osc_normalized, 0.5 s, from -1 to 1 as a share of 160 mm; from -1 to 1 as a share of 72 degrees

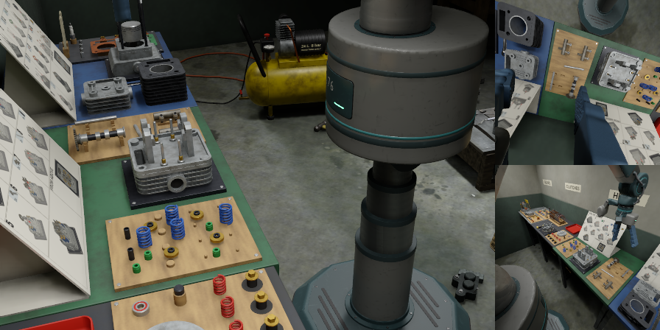R 604 -103 293, 0 0 -100, 0 100 0, 90. Base. Camera 671 1130 635, -22 -83 -51, -96 27 -4

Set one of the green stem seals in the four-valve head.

[0.001, -0.012, -0.002, 0.003, 0.001, 0.000, -1.00, 0.009, 0.168, 0.000]
